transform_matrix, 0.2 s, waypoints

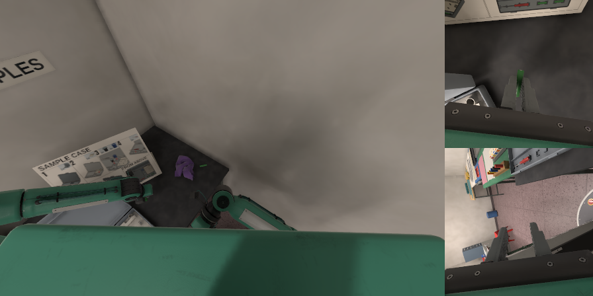R 166 127 213, -64 58 -50, 46 -23 -86, 36. L 387 402 56, 19 17 -97, 37 -92 -9, 9. Base. Camera 128 5 819, 60 1 -80, 2 -100 0
right matrix: 0.611 0.463 -0.643 0.166 0.782 -0.227 0.580 0.127 0.123 -0.857 -0.501 0.213; gripper: 0.036
left matrix: 0.908 0.373 0.191 0.387 0.345 -0.924 0.168 0.402 0.239 -0.086 -0.967 0.056; gripper: 0.009
base: 0.000 0.000 0.000

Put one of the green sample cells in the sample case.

right matrix: 0.611 0.463 -0.642 0.166 0.782 -0.227 0.580 0.127 0.123 -0.857 -0.501 0.213
left matrix: 0.951 0.225 0.213 0.362 0.203 -0.972 0.122 0.363 0.234 -0.073 -0.969 0.078; gripper: 0.000
